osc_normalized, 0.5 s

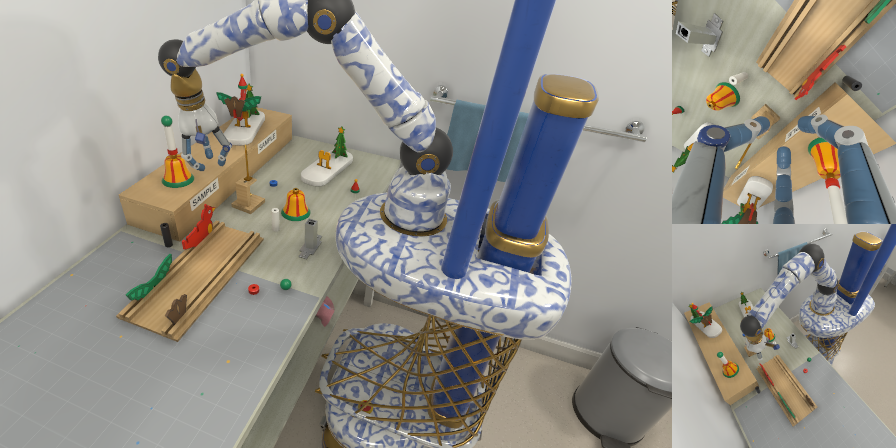R 559 85 230, -6 -15 -99, 98 16 -9, 38, tips 0 -27 147, 23 13 147, -24 13 147. Base. Camera -36 857 766, 25 -75 -61, -93 -36 6

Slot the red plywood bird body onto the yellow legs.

[0.093, 0.313, -0.437, -0.029, -0.004, -0.253, 0.46, 0.000, 0.000, 0.000, 0.000, 0.000, 0.000, 0.000, 0.000, 0.000, 0.000, 0.000, 0.000]
